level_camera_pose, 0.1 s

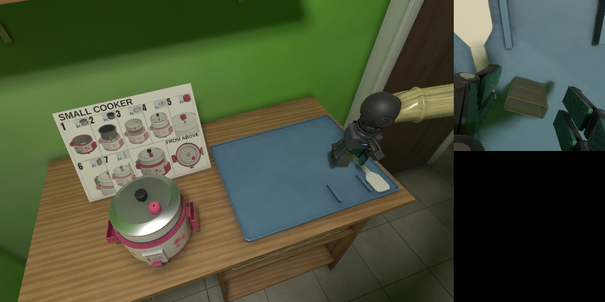R 356 631 547, 0 98 20, -100 0 3, 72. Base. Camera 1531, -4 73 68, 100 6 0
R589658387500598520400500503072 B500500500

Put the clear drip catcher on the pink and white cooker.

R589660387501598521400500503072
